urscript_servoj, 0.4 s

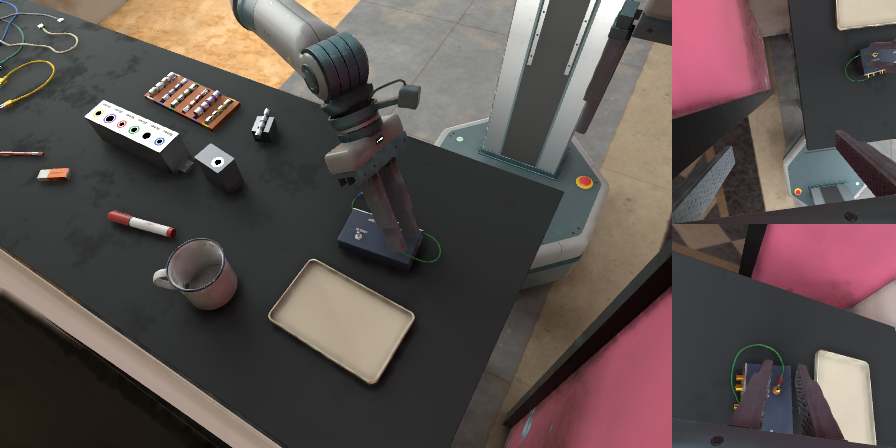R joints 69 34 -76 101 72 -58 -28, 672 -27 64, 28 53 -80, 95 -4 31, 30. L joints 88 38 -63 108 97 -116 71, 559 204 269, 0 0 -100, 0 -100 0, 128. Torso joints 661. Camera 999 136 661, -41 -37 -83, -53 84 -11
servoj([1.2085, 0.5962, -1.3245, 1.7671, 1.2586, -1.0157, -0.4969]) # right
rq_move(196) # right
servoj([1.5436, 0.6594, -1.0913, 1.8817, 1.6975, -2.0166, 1.2464]) # left
rq_move(0) # left
set_torso([0.661])

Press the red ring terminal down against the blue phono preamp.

servoj([1.2881, 0.6329, -1.2915, 1.8260, 1.3353, -1.0844, -0.4728]) # right
servoj([1.5446, 0.6589, -1.0911, 1.8808, 1.6981, -2.0173, 1.2464]) # left
